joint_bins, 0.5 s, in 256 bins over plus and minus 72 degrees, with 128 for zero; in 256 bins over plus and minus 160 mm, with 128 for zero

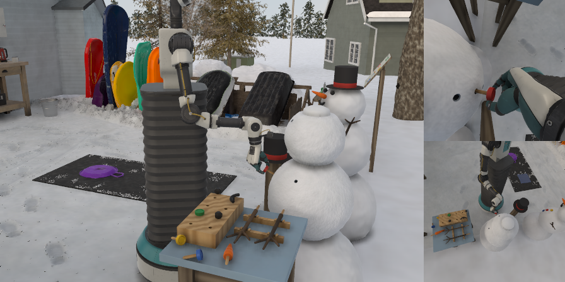R joints 1 17 85 12 -80 146, 401 -369 775, 58 27 -77, -61 -48 -63, 18, tips 15 24 125, 15 69 125, 6 45 63, -10 43 57, -22 41 51. Torso joints 460. Base. Camera -36 -2144 1451, 9 95 -28, 100 -10 0

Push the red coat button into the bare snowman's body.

132 128 121 128 131 126 7 128 128 128 128 128 128 128 128 128 128 128 128 128 128 128 128 128 128 128
